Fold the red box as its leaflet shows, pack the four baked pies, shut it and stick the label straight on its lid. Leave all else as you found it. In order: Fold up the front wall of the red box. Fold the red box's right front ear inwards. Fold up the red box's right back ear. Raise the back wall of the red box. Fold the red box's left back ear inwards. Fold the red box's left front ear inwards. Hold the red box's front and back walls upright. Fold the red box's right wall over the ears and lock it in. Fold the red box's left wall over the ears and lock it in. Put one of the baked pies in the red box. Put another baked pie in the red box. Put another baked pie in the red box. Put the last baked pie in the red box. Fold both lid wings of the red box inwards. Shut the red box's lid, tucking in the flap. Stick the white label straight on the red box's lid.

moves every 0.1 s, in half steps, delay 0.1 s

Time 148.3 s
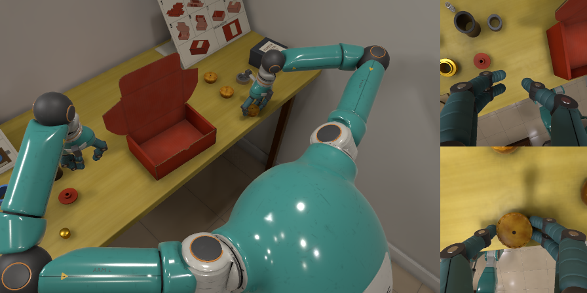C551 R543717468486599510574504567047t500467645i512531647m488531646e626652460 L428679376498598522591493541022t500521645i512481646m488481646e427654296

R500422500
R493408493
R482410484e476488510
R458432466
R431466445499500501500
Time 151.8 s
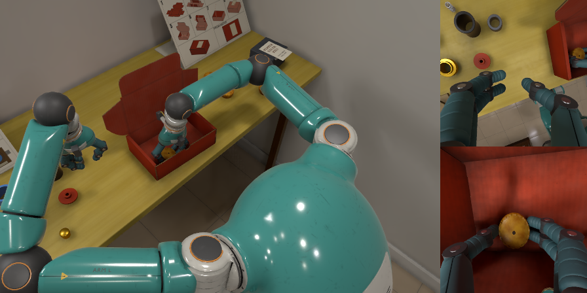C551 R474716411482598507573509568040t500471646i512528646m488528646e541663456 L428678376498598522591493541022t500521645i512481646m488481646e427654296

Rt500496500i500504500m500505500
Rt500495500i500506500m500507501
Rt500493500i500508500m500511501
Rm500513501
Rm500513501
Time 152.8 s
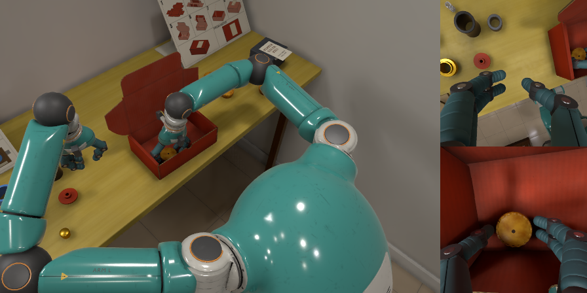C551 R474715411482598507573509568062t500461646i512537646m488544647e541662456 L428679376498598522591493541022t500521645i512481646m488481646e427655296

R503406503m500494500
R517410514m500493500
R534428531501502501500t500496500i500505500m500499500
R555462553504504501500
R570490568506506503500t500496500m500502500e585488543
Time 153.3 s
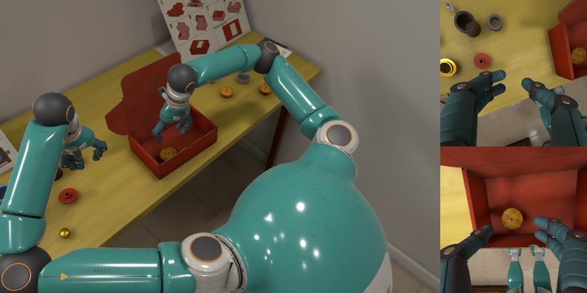C551 R477693415481598508573509567061t500461646i512538646m488540647e545651457 L428679376498598522591493541022t500521645i512481646m488481646e427654296

R577502575506506503500e593500543
R576502574506506503500e596504537
R576504574506508503500e600504530
R575502572506508503500e603498522
R577504572506506500500
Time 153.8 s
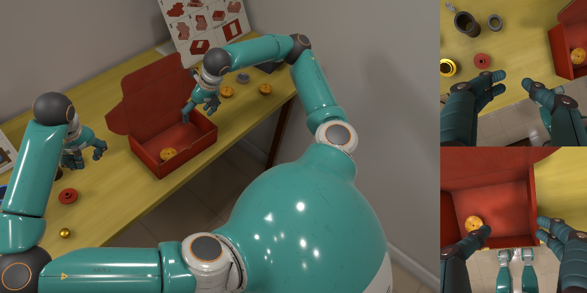C551 R497692435478597514577508563067t500457646i512542646m488541647e571650468 L428678376498598522591493541022t500521645i512481646m488481646e427655296

R577500575507506501500
R576502574504506501500
R575500572504506501500
R577502572507506501500
R576502574507508501500
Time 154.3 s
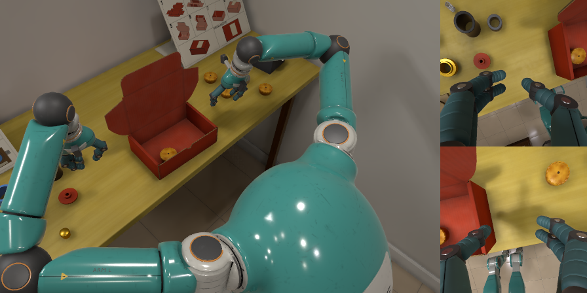C551 R518692455478595520580506559068t500457646i512542646m488541647e601651469 L428679376498598522591493541022t500521645i512481646m488481646e427654296

R576502574506508503500
R575504575506506503500
R573506574504506501500
R573508577504508501500
R570512579503508500500
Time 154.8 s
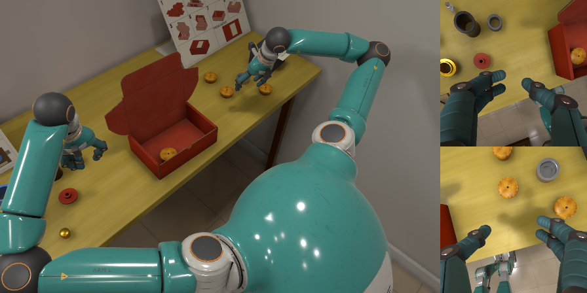C551 R539693475477594526584505554068t500457646i512542646m488541647e627648458 L428679376498598522591493541022t500521645i512481646m488481646e427654296

R568516579501508499500
R566518581501510499500e534496472
R558516570501508499500
R532508538503504500500
hold
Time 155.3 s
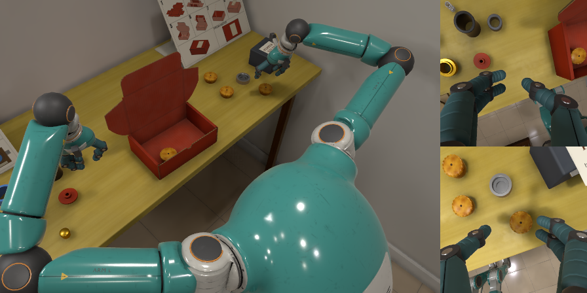C551 R557697497479593529588504548068t500457646i512542646m488542647e638645449 L428679376498598522591493541022t500521645i512481646m488481646e427655296

R500500500
hold
R499510499t500502500i500499500m500499500
R496542496503502500500t500505500i500496500m500496500
R497568494t500501500i500499500m500499500
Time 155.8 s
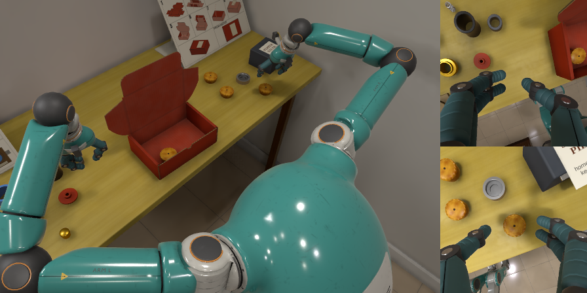C551 R559698498480593530588504547067t500457646i512542646m488541647e639645449 L428679376498598522591493541022t500521645i512481646m488481646e427654296

R499568496i500499500
R499558499
R500546500
R500534500
R500518500
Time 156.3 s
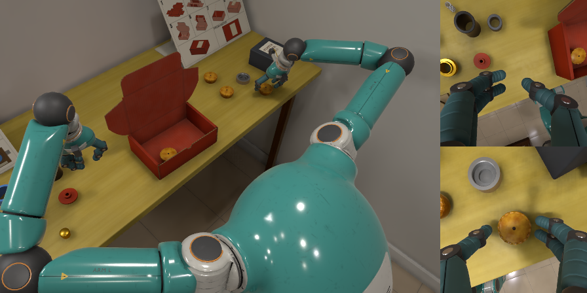C551 R558714497480593531588503547064t500459646i512540646m488540647e638646450 L428679376498598522591493541022t500521645i512481646m488481646e427655296

hold
hold
Rt500505500i500495500m500495500
hold
Rt500505500i500495500
Rt500505500i500495500m500495500
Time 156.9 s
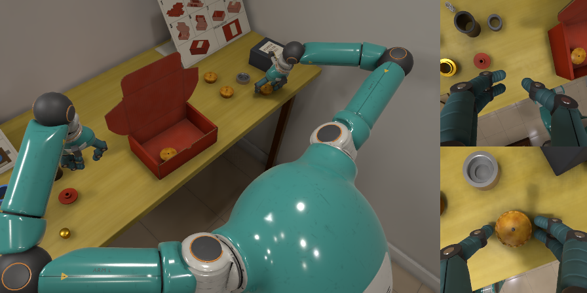C551 R558717497480593531588503547059t500462646i512537646m488538647e638646450 L428679376498598522591493541022t500521645i512481646m488481646e427655296

Rt500505500i500495500m500495500
Rt500505500i500495500m500495500
Rt500501500i500500501m500495500
Rm500495500
Rt500499500m500495500
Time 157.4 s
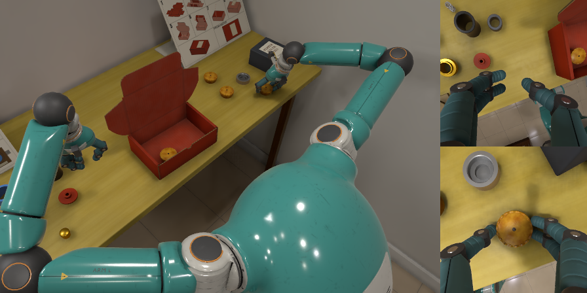C551 R558717497480593531588503547050t500466646i512533647m488533647e638646450 L428679376498598522591493541022t500521645i512481646m488481646e427655296

Rt500504499i500497499m500498499
Rt500507499i500495499m500498500
hold
Rm500497499
Ri500496499m500496499
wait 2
R500484500
R500462500
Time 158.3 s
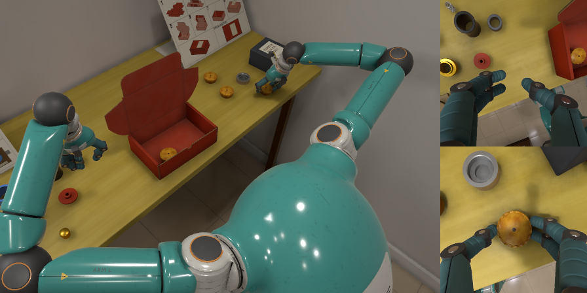C551 R558717497480593531588504547046t500468645i512532646m488531646e638646450 L428679376498598522591493541022t500521645i512481646m488481646e427655296

R500436500
R497418497
R492410489500498500500
R482416476
R462448450499496501500
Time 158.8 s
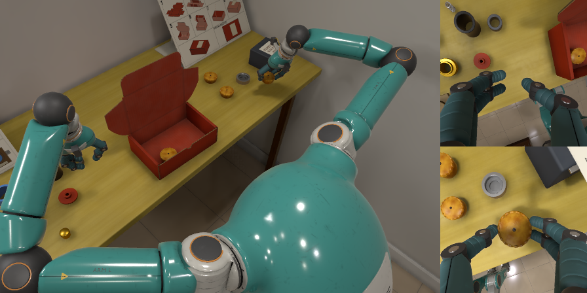C551 R557699496480593531588503547045t500469645i512531646m488531646e639644448 L428679376498598522591493541022t500521645i512481646m488481646e427654296

R441480429499492501500
R431496422499490501500t500505499i500496500m500496500
R427502421499492501500
R424502426499492501500e436518546
R418500432499492501500e421514548
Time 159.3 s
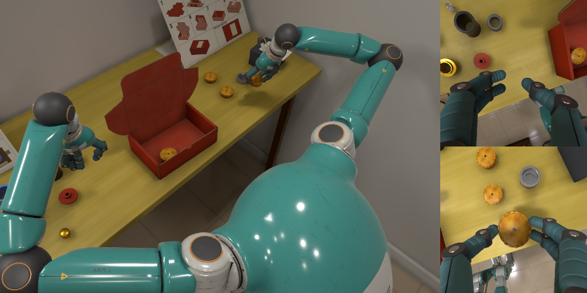C551 R542692478477593529585505552044t500469645i512531647m488530646e630647456 L428679376498598522591493541022t500521645i512481646m488481646e427655296

R415500437500494500500
R414500439500494500500
R413498440499494501500t500505499i500496499m500496499
R413498440499494501500
R413498440499494501500
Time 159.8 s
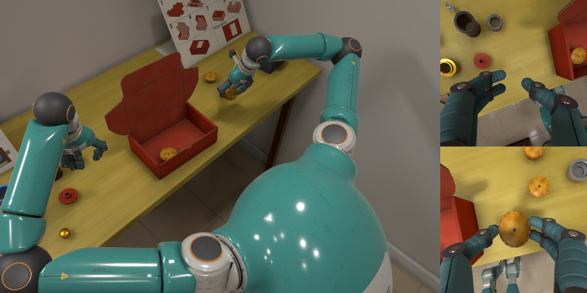C551 R519692461474593528582505558043t500470645i512530647m488530647e604651468 L428679376498598522591493541022t500521645i512481646m488481646e427655296

R411498439499492501500e388502504
R413498440e394496495
R414498442499494501500e397496487
R413498440501492501500
R413498440501494501500
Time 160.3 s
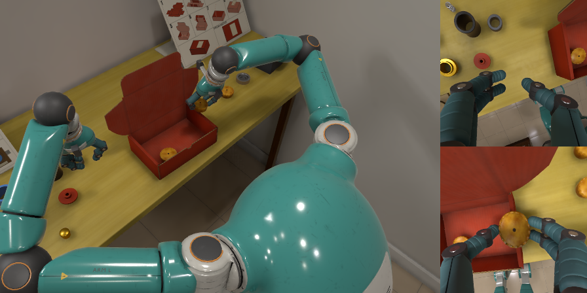C551 R495692444472593525578507562041t500471645i512529646m488529646e573652468 L428678376498598522591493541022t500521645i512481646m488481646e427654296

R411498439499494501500
R414498439499494501500
R414498442500494503500
R420496445500494503500
R451498464t500504499i500497500m500496499
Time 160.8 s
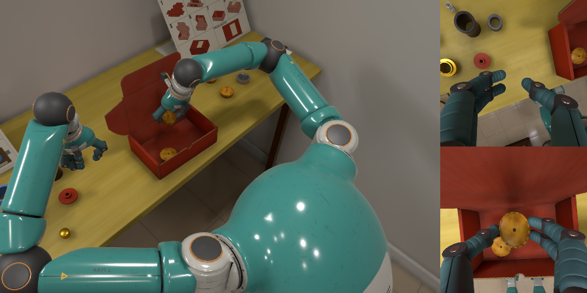C551 R471692428470593523574507566041t500471645i512529646m488529646e546652458 L428679376498598522591493541022t500521645i512481646m488481646e427654296

R484500487
hold
hold
hold
hold
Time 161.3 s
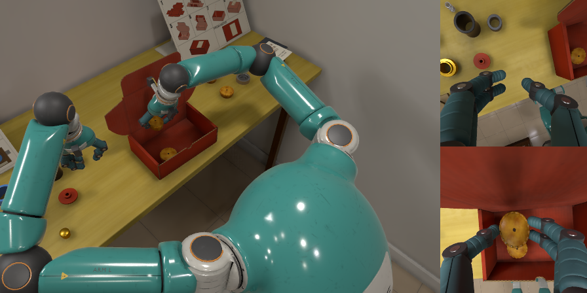C551 R464692423469592523573507568040t500471645i512528646m488528646e540652454 L428678376498598522591493541022t500521645i512481646m488481646e427654296

R501526501500498500500
R503554503500496500500
R500570503
R499572501
R500566500
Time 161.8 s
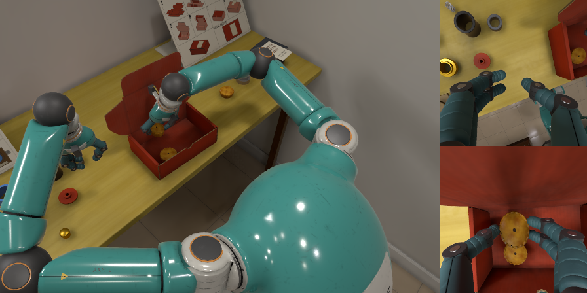C551 R464699423469592522572508569039t500472645i512528646m488528646e541657456 L428679376498598522591493541022t500521645i512481646m488481646e427654296

R500554500
R501542499
R501530499m500497500
R500514500t500501500i500499500m500499500
Rt500499500i500501500m500501500
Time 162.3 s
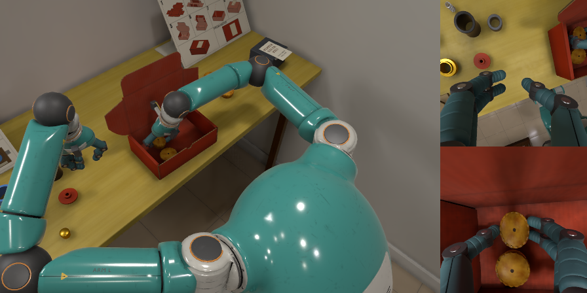C551 R464715423469592522572508569039t500472645i512528646m488528646e541665457 L428679376498598522591493541022t500521645i512481646m488481646e427654296

Rt500498500i500503500m500502500
R500500500t500496500i500504500m500504500
Rt500495500i500505500m500505500
Rt500492500i500508500m500508500
hold
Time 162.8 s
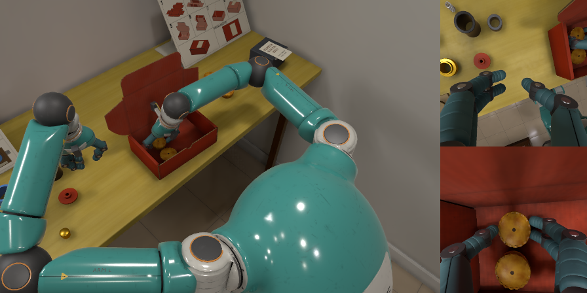C551 R464715423469592522572508569046t500468645i512532647m488531646e541665457 L428679376498598522591493541022t500521645i512481646m488481646e427654296

hold
hold
R500496500
R500476500t500499500e501476499
R500452500e499466496
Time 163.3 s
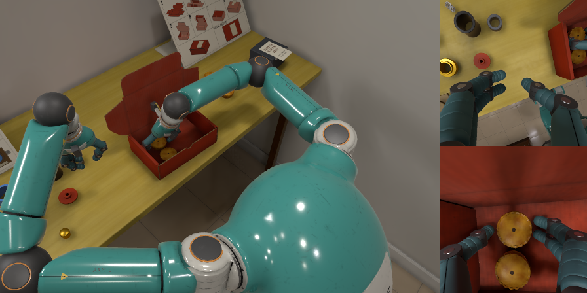C551 R464715423469592522572508569059t500462645i512538647m488538646e541665457 L428679376498598522591493541022t500521645i512481646m488481646e427654296

R500422500
R506406503
R525412514500500497500
R548438531499500493500t500496500i500504500m500504500
R569466547497500492500
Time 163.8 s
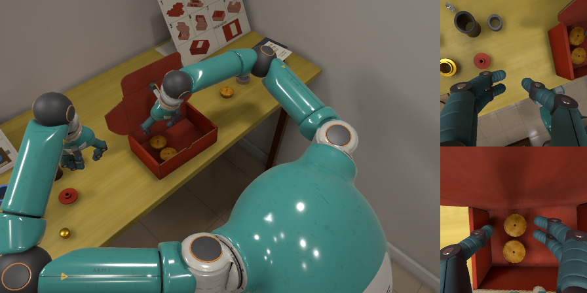C551 R466696424470593522572507569059t500461645i512538647m488538646e543654456 L428678376498598522591493541022t500521645i512481646m488481646e427655296

R582490554497500492500
R587502560497500492500
R587504560497500489500
R589502558497500489500
R587502557497500489500
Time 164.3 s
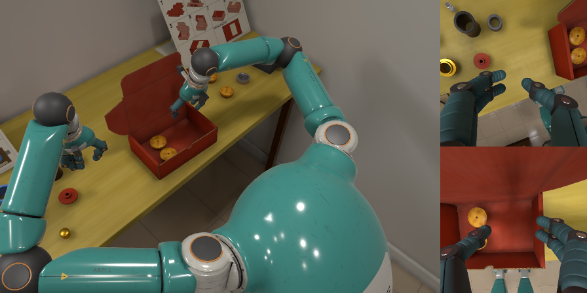C551 R486692438476595520572504569067t500458645i512541647m488541646e564653466 L428679376498598522591493541022t500521645i512481646m488481646e427655296

R586502558497500489500e593492515
R587502560497500492500e596496509
R590502560497500492500e596500503
R587504563497500489500e591500498
R573504571499500490500e579496492
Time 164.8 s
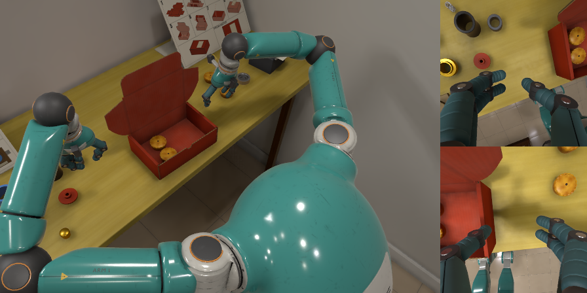C551 R513692455485597517572499569067t500458645i512541647m488541646e590652470 L428679376498598522591493541022t500521645i512481646m488481646e427654296

R555508581499500493500e562502492
R525512593499500496500e533506496
R495516600499500499500
R478518603
R474516596500500500500
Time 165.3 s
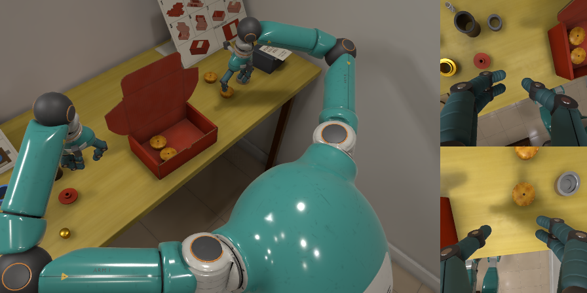C551 R524695478491598515572496569067t500458645i512541647m488541646e603653469 L428678376498598522591493541022t500521645i512481646m488481646e427654296

R483510559
hold
hold
hold
hold
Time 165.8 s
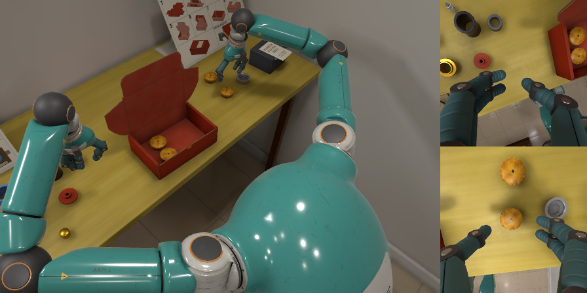C551 R521697492491598515572496569067t500458645i512542647m488541646e598656470 L428678376498598522591493541022t500521645i512481646m488481646e427654296

hold
R497526497t500501500i500499500m500499500
R494554494
R496564496
R499560499
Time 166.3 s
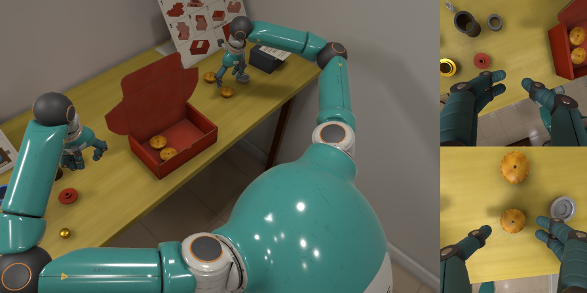C551 R520705491491598515572496569066t500458645i512541647m488541646e599658470 L428679376498598522591493541022t500521645i512481646m488481646e427654296

R500546500
R500534500
R500528500
R500526500
R500516500
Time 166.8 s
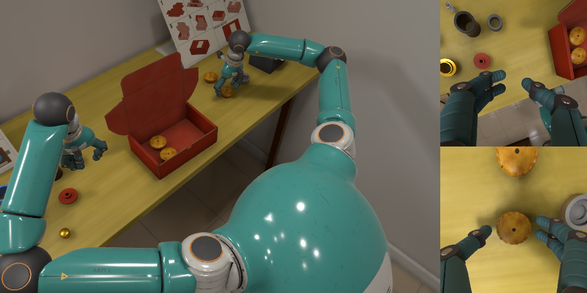C551 R520716491491598515572496569065t500458645i512541647m488541646e600662471 L428679376498598522591493541022t500521645i512481646m488481646e427654296

hold
hold
Rt500504500i500496500m500496500
R500500500t500505500i500495500m500495500
Rt500505500i500495500m500495500
Rt500505500i500495500m500495500
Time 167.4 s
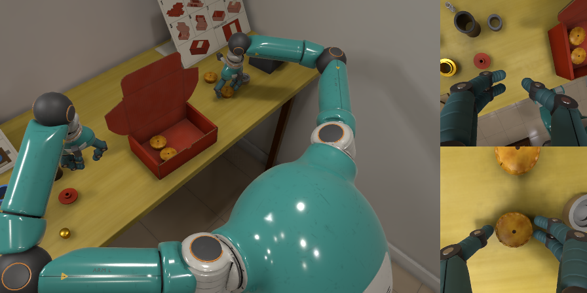C551 R520717491491598515572496569059t500462645i512538647m488537646e600663471 L428679376498598522591493541022t500521645i512481646m488481646e427654296

Rt500505500i500495500m500495500
Ri500495500m500495500
Rt500504500i500495500m500495500
Rt500499500i500495500m500501500
Rt500502500i500499500m500499500
Rt500505499i500497499m500497499
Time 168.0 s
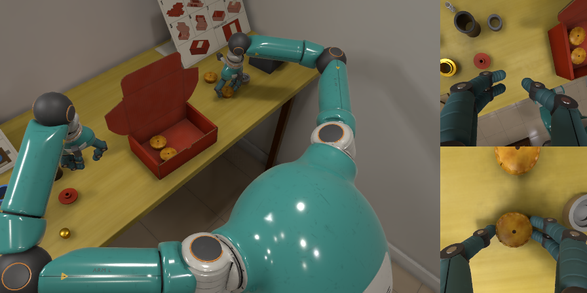C551 R520717491491598515572496569049t500466645i512532647m488533646e600663471 L428679376498598522591493541022t500521645i512481646m488481646e427654296

Rt500506499i500498499
Ri500497499m500496500
hold
Ri500496500
Rt500505500
R500498500
R500484500
R500466500t500505499i500496499m500496499
R501442499e500474497 Le500502500
